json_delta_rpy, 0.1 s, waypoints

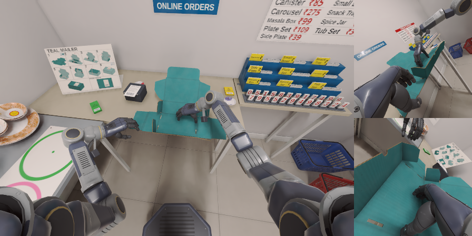R 596 -61 866, 12 -1 -99, 23 97 2, 90, tips 14 -7 124, 20 98 125, 4 98 125, -13 99 122, -28 99 105. L 471 225 919, 29 -40 -87, -52 70 -49, 42, tips 15 -18 125, 21 -75 126, 4 -75 125, -12 -76 122, -27 -78 109. Base. Head 0 50. Camera 105 1 1470, 64 0 -77, 0 -100 0

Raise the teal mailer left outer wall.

{"right": {"position": {"x": -2.0, "y": -2.7, "z": -18.7}, "rotation": {"roll": -0.7, "pitch": 0.8, "yaw": 0.1}, "grip": 0.89, "thumb": {"thumb_x": 0.6, "thumb_y": 3.9, "thumb_z": 1.1}, "index": {"index_x": 0.5, "index_y": -0.7, "index_z": 1.1}, "middle": {"middle_x": 1.0, "middle_y": -0.9, "middle_z": 0.0}, "ring": {"ring_x": 0.1, "ring_y": -0.4, "ring_z": 0.0}, "little": {"little_x": 0.1, "little_y": -0.1, "little_z": 0.4}}, "left": {"position": {"x": -9.2, "y": -18.8, "z": -65.2}, "rotation": {"roll": -8.8, "pitch": -6.2, "yaw": 10.9}, "grip": 0.43, "thumb": {"thumb_x": -0.2, "thumb_y": 0.2, "thumb_z": 0.0}, "index": {"index_x": 0.1, "index_y": -0.8, "index_z": 0.0}, "middle": {"middle_x": 0.0, "middle_y": -0.2, "middle_z": 0.7}, "ring": {"ring_x": 0.0, "ring_y": 0.2, "ring_z": 0.0}, "little": {"little_x": 0.1, "little_y": 0.1, "little_z": 0.0}}, "base": {"forward": -0.1, "left": 0.1, "turn_left": 0.0}, "head": {"pan": 0.2, "tilt": -0.3}}
